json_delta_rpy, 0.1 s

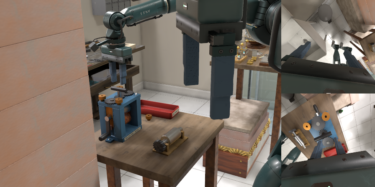R 535 -358 201, 0 0 -100, 63 -78 0, 38. L 455 382 414, 0 0 -100, 0 -100 0, 110. Base. Camera 577 769 561, -10 -93 -35, -99 12 -4

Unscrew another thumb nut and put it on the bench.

{"right": {"position": {"x": 16.2, "y": 9.0, "z": -3.0}, "rotation": {"roll": 0.0, "pitch": -0.1, "yaw": -1.0}}}
